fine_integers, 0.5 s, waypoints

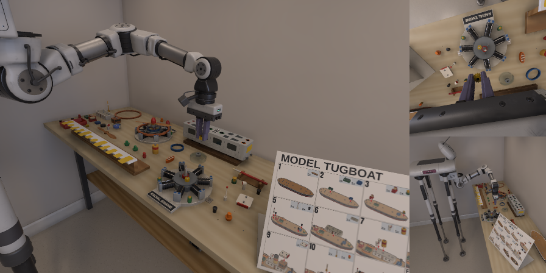R 618 -299 218, 0 0 -100, 1 100 0, 15. Base. Camera 109 -665 501, 75 52 -41, 60 -80 8
61777,-29945,21765,-93,-31380,-2,1518,0,0,0

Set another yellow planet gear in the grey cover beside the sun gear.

61794,-29967,21745,-94,-31375,-13,840,-1064,2948,-3
